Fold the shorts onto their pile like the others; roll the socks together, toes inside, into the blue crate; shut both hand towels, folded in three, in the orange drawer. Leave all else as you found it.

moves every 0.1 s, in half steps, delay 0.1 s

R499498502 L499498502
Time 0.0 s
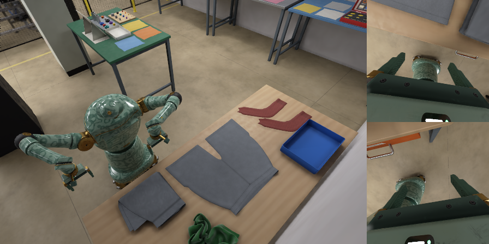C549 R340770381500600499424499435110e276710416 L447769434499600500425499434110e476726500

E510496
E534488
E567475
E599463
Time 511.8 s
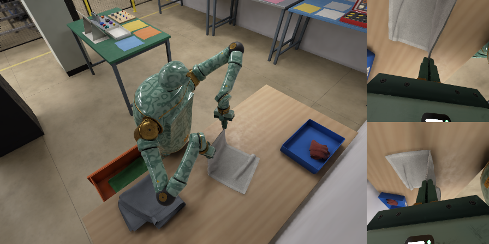C549 R521748399529594517416516552003e466732342 L551748450509598483414517549003e569656517

R476522514504498507500 L476522514
R483516510 L483514510502502503500
R491508505 L490508506
L497502502501500502500
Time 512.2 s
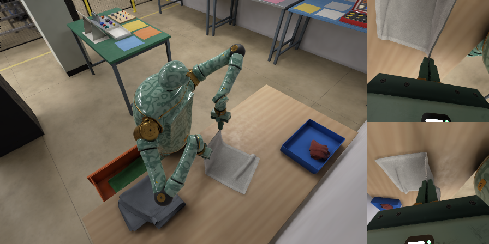C549 R517752402525595520415512551003e463736344 L546752453506599485414512549003e571658515

R498500501501500502500
hold
hold
R500498500
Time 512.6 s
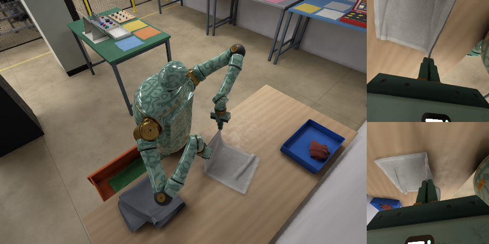C549 R517752402525595520415511551003e463737344 L546752453505599485414512549003e571658514

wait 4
R497502502500500504500 L497502502502500503500
R495504503501500506500 L495504503503500505500
R490506503502498511500 L491508505506500510500
R487508505502498515500 L486510508508502514500
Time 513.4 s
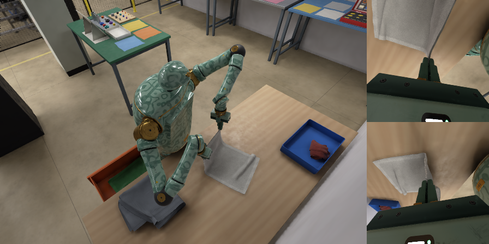C549 R516753402523595520415509551003e463736344 L546753453504599486414510549003e571659514

R483512510504498519500 L484512512509502516500
R477516513506498522500 L480514514510500517500
R471516514506498522500 L472516516511500519500
R468516516506496522500 L467516519511502519500
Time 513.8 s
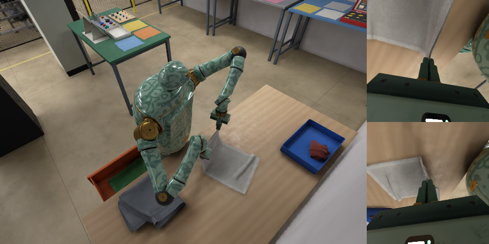C549 R513756404510597523414497550003e465734343 L542756455492599493414497550003e573662514

R471516517506496522500 L471516517510502517500
R477518513505498520500 L478518515510500517500
R497522499504498514500 L499522503507500512500
R518524487502498508500 L519524489504500507500
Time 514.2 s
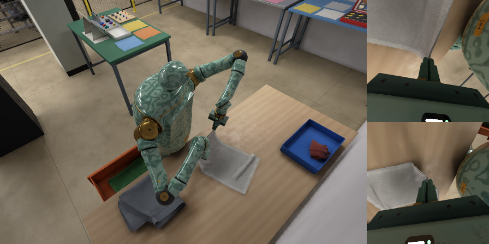C549 R507760408494596527414481548003e465734344 L537760459479598500415482550003e575667513

R534526478503500505500 L535526480503500505500
R541526474503500505500 L542528476503502505500
R541528474503500505500e509520516 L540528477504502507500e514550492
R535530477503500505500e510522517 L536528479504500507500e514550492
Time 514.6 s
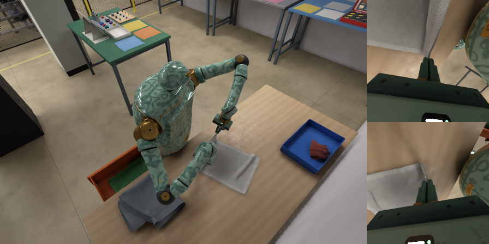C549 R513765403488595530415475547003e466737345 L543765455474597503417476550003e578674511

R531530482504498507500 L534530483504500507500
R530530480504498507500 L531532482504500507500
R530532480504500507500 L531532482504500507500
R530532480504500507500 L531532482504500507500e505542485
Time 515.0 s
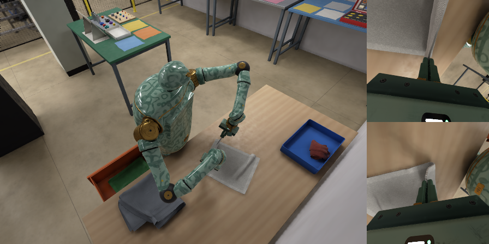C549 R520772399483593532416469545003e469741349 L551772450468595507419469549003e580684508

R529532483504498507500 L529532483504500507500e504550484
R529532483503498510500 L529534483507500508500e502548480
R527534482503500510500 L528534484509500508500
R527532482504500511500 L528534484511502507500e496548465
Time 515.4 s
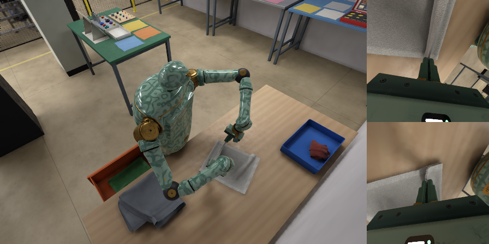C549 R527779395477591535418462543003e473743353 L557779447463592510421463548003e581693504

R523530484504498511500 L524530486508502507500e495548471
R520526486503498510500 L520528491508502507500e493540472
R513520490502500508500 L514520492507500505500e493530476
R508514493 L509514495506500503500e495524482
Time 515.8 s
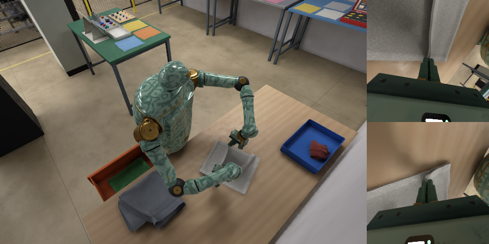C549 R532786391469587538421454541003e479744357 L563786443457589518424454546003e580703497

R505506497501498502500 L505506497
hold
hold
hold
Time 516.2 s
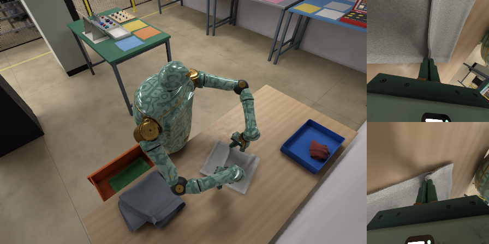C549 R534788390467586539422452540003e481744358 L564788443456588520425452545003e579706495

hold
R502500499498502501500 L502502499
R503502498497502502500 L504504500
R507506496495500503500 L508506498
R510508494495500503500 L511508496502500499500
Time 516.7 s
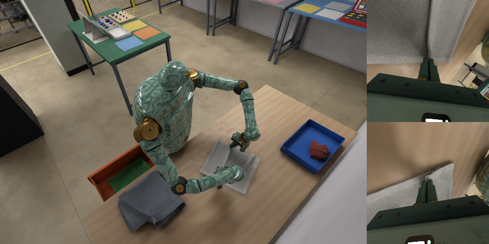C549 R534788390467586538422452541003e481744359 L565789442456588520425452545003e579706495

R510508494495500503500 L510508494
R509508492495500503500 L509508495502502499500
R508506493495502503500 L508506498
R505504497497502502500 L506504499502500499500
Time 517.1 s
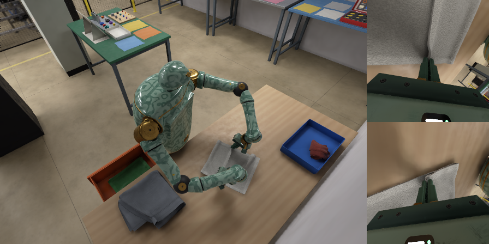C549 R537790389465587535424452543003e484743361 L567790441457588521425452545003e578708492

L503502498
R500500500
hold
hold
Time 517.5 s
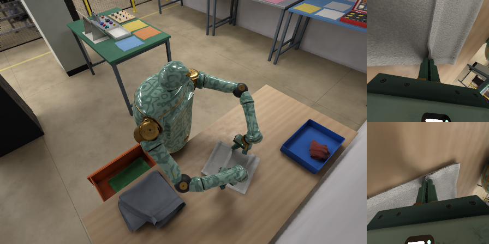C549 R537791388465587534424452544003e485743361 L568791441457588522424452544003e578709491

R498498501496500498510 L498498501498500497510
R499498503493500492500 L498498501495500491500
R499498503489502488500 L498496501492500486500
R500498500487502485508 L500496500490500483507
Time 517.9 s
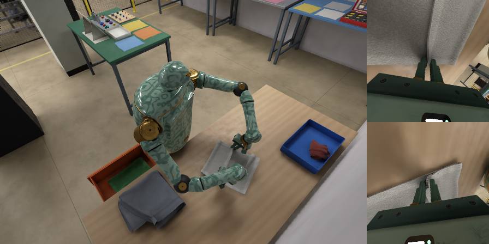C549 R537791388468590531423456546013e484744361 L568791441461590519422457546013e578708493

R503498498483504482500 L503498498490500478500
R507498496482504480500 L507500496488500475500
R512500493481506479500 L514502492488500475500
R521502488481508479500 L521502488488500475500
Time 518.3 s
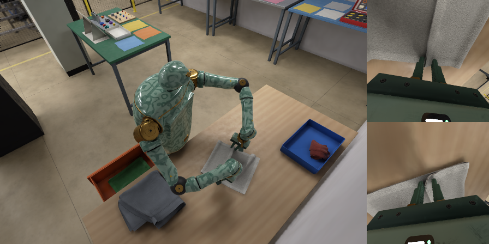C549 R539791387481596520419474553021e480746360 L569791440477597512416474549020e580704497

R527504487482510480500e492520514 L525502483488500475500
R529502486482510480500e496518516 L527500482487500477500
R527496487485512486500e502510511 L528496484490500483500
R527490487490514490500 L526490485493500488500e500486496
